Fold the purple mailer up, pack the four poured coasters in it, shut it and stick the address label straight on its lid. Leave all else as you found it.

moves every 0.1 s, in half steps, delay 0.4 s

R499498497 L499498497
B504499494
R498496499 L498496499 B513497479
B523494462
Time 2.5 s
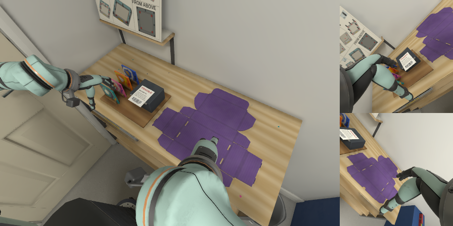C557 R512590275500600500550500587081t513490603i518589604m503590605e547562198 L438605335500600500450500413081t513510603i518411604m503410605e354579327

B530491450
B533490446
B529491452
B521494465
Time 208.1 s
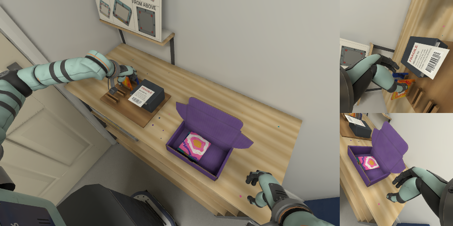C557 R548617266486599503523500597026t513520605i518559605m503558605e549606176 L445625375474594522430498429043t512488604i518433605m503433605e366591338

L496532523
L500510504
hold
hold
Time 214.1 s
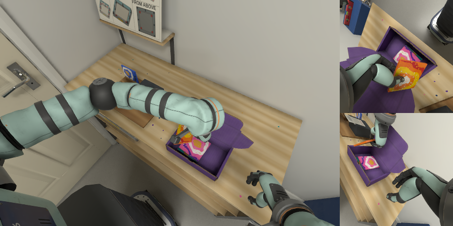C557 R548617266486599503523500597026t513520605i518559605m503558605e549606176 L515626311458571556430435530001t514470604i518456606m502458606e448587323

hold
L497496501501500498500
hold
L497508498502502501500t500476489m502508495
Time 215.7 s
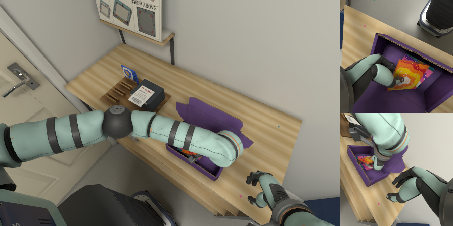C557 R548617266486599503523500597026t513520605i518559605m503558605e549606176 L524646306461562568445425537001t512470604i518457605m502456606e459595305

hold
hold
hold
L493496501
hold
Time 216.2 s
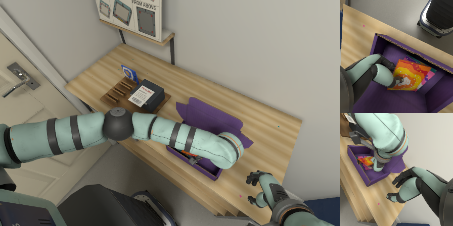C557 R548617266486599503523500597026t513520605i518559605m503558605e549606176 L524647305461563568445425537001t512470604i518457605m501456606e460595303

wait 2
L496496500499500497500t501486495i499510495m502507496
L495496501496500495500t500499500i500501500m500501500
L494500503493500492500t500501500i500499500m500499500
L495504501492500486500t500501500i500498500m500498500
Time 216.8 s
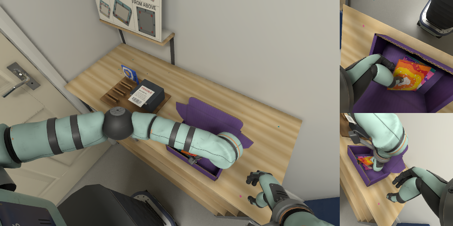C557 R548617266486599503523500597026t513520605i518559605m503558605e549606176 L524647306461563568445425537001t511470604i518457605m501456606e459595304

L494506503489500482500t500501499i500498499m500498499
L492508502488500481500t500502499i500497499m500498499e472514533
L492508502488500481500t501508500i500489500m500491498
L493508501488500481500t502515501i500482500m501485499
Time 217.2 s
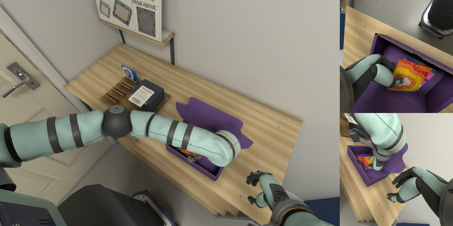C557 R548617266486599503523500597026t513520605i518559605m503558605e549606176 L523647306463566566442428539004t511472604i519456606m501455607e458596306

L496508500486500480500t502518501i499481500m502478498
L497506501488500481500t501511500i499488500m504481498
L500502500488500481500t500504500i499494500m502491500
L503502495488500481500t500499500i499494500m501500501
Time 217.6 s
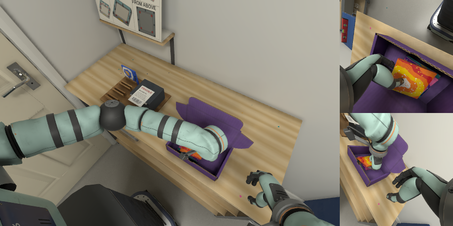C557 R548617266486599503523500597026t513520605i518559605m503558605e549606176 L523650306473575560433441545011t511475603i519452605m500451606e451600313

L508502493488500484500i500494500m500504501
L512500491490500485500i500498500m500504501
L513498489490500485500i500501500
L510494490491500488500
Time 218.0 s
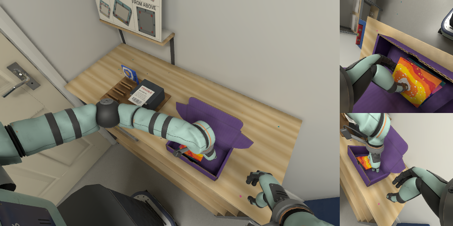C557 R548617266486599503523500597026t513520605i518559605m503558605e549606176 L523652306485584552426456550044t513489604i518437605m503429604e445604318

L504480493493500492500
L497460498496498491500
L484434504494486490500
L468418512493472489500
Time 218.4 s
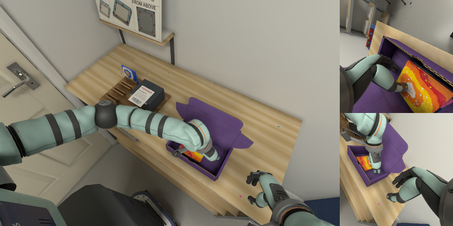C557 R548617266486599503523500597026t513520605i518559605m503558605e549606176 L527653304495589545421469553044t513488604i518432605m503433605e442608318

L452430523495466488500
L440452533498464492500
L433470540499462495500
L428480546500462496500
